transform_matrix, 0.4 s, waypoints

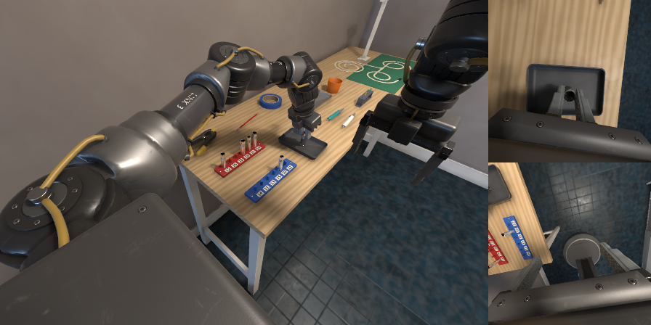R 521 68 267, 0 0 -100, 0 -100 0, 110. L 745 349 60, 34 -4 -94, -13 -99 0, 20. Camera 108 57 572, 50 49 -71, 70 -72 0
right matrix: 1.000 -0.001 0.000 0.521 -0.001 -1.000 0.000 0.068 0.000 0.000 -1.000 0.267; gripper: 0.110
left matrix: 0.932 -0.126 0.341 0.745 -0.118 -0.992 -0.044 0.349 0.344 0.000 -0.939 0.060; gripper: 0.020

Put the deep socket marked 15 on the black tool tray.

left matrix: 0.932 -0.127 0.341 0.745 -0.119 -0.992 -0.044 0.349 0.343 0.000 -0.939 0.059; gripper: 0.039
